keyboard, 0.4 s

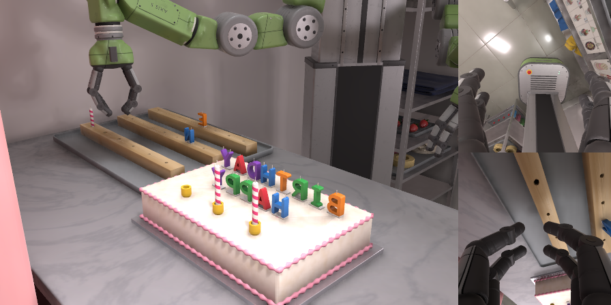R -254 287 1021, 4 99 -14, 94 1 34, 24, tips 18 -20 147, 18 20 146, -18 20 147, -18 -20 147. L 509 365 958, 0 100 0, -100 0 -9, 126, tips 18 74 147, 18 -74 147, -18 -74 147, -18 74 147. Base. Camera 414, 0 36 93, 100 1 0

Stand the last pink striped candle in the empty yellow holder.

R> a51 f7 w80 i1 q12
